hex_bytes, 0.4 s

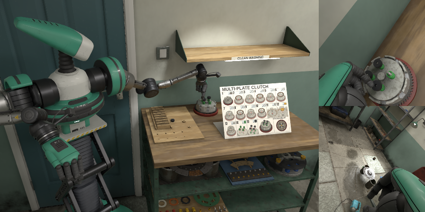R -252 523 566, 10 99 -9, 80 -13 -58, 5, tips 15 32 125, 16 61 126, 7 43 74, -10 40 66, -21 39 59. L 291 673 1494, -1 99 -15, -26 -15 -95, 26, tips 14 -18 124, 15 -75 125, 7 -44 73, -10 -40 64, -21 -40 58. Base. Camera 801, 0 44 90, 100 0 0

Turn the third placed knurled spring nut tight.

800800800800800800F278008008008008008008008008008008008008008008007DB87F7F477586D43BBA180080080080080080080080080080080080080381781F800800800
